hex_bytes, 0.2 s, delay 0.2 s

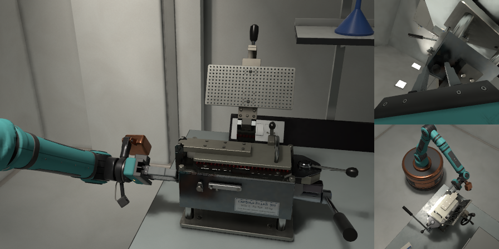R -47 530 848, 97 0 -22, 16 71 69, 39. Camera 1435, -1 41 91, 100 2 0

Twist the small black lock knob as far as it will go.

7FD7FD802800800800FF0
